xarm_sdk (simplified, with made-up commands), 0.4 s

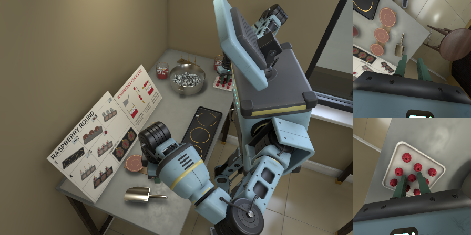R 55 -536 879, 0 1 -100, 93 38 0, 28. L 415 332 1183, 0 0 -100, -1 100 0, 27. Base. Camera 353 790 1970, 0 -68 -74, -100 -2 1
right.set_servo_cartesian([54.9, -535.9, 879.2, 179.8, -0.6, 112.3])
right.set_gripper_position(220)
left.set_servo_cartesian([415.1, 332.0, 1182.7, -179.7, 0.1, -179.6])
left.set_gripper_position(211)
base.move(0.0, 0.0, 0.0)

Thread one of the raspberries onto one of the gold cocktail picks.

right.set_servo_cartesian([55.0, -536.1, 877.0, 179.8, -0.7, 112.2])
left.set_servo_cartesian([415.2, 332.0, 1182.6, -179.7, 0.1, -179.6])
base.move(0.0, 0.1, 0.0)
